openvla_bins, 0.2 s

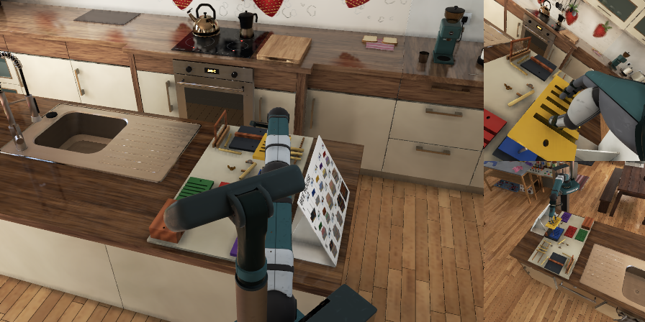R 115 -67 1744, -15 74 66, 31 -60 74, 51, tips 16 16 125, 21 71 124, 3 92 126. Base. Camera 1227, -2 -81 -59

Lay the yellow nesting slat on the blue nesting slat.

120 141 136 128 126 126 96 128 128 128 128 128 128 128 128 128 128 128 128
